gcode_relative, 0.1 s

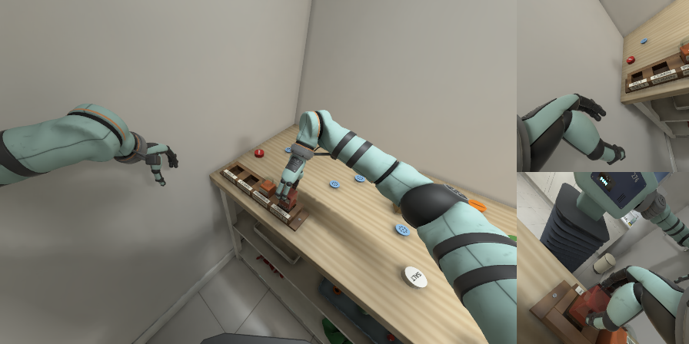R 499 -59 99, 0 0 -100, -77 64 0, 38, tips 11 13 104, 17 63 105, 3 64 105. L 486 276 177, 0 0 -100, -100 0 0, 57, tips 13 -5 105, 18 -74 106, 3 -74 105. Base. Camera 159 7 495, 73 5 -68, 6 -100 -1

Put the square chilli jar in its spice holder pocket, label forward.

T1 G91 G1 X0.1 Y0.2 Z-2.0 A0.5 B-0.4 C0.5 S23.2
T2 G91 G1 X0.0 Y0.0 Z0.0 A0.0 B0.0 C0.0 S56.7
